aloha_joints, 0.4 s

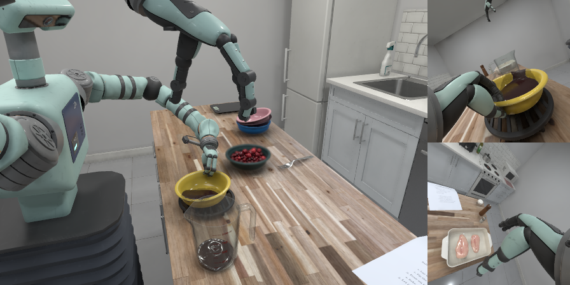R joints 32 133 -2 104 -111 109 -153, 337 -459 468, 0 0 -100, 67 -74 0, 81, tips 13 -10 103, 18 89 104, 3 90 105. L joints 68 51 -88 87 -24 48 84, 423 51 64, -31 -51 -80, -23 86 -46, 2, tips 0 -18 104, 17 -29 88, 4 -36 92. Torso joints 334. Camera 271 -773 561, 20 89 -41, 97 -23 -4
[1.180, 0.896, -1.541, 1.513, -0.415, 0.842, 1.466, 0.02, 0.000, -0.018, 0.104, 0.017, -0.029, 0.088, 0.004, -0.036, 0.092, 0.558, 2.313, -0.040, 1.818, -1.933, 1.902, -2.668, 1.00, 0.013, -0.010, 0.103, 0.018, 0.089, 0.104, 0.003, 0.090, 0.105, 0.334]

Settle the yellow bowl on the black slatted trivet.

[1.179, 0.896, -1.540, 1.514, -0.413, 0.841, 1.466, 0.59, 0.016, 0.006, 0.103, 0.016, -0.052, 0.103, 0.005, -0.060, 0.105, 0.556, 2.312, -0.039, 1.817, -1.933, 1.902, -2.668, 1.00, 0.013, -0.010, 0.103, 0.018, 0.089, 0.104, 0.003, 0.090, 0.105, 0.334]
